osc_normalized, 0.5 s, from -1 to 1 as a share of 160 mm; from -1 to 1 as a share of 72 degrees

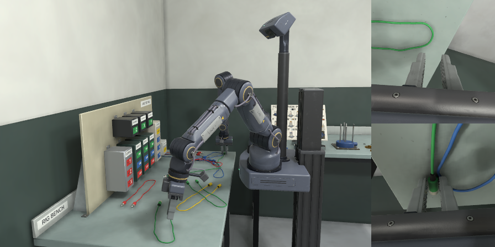R 292 -502 18, -1 -35 -94, 100 -1 -1, 17. L 389 655 108, 21 6 -98, -25 97 0, 22. Base. Camera 142 1599 574, 19 -97 -16, -98 -19 -2

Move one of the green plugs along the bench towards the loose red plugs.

[-0.002, 0.015, 0.034, 0.000, 0.000, 0.000, 0.52, 0.000, 0.000, 0.000, 0.000, 0.000, 0.000, 0.60, 0.000, 0.000, 0.000]
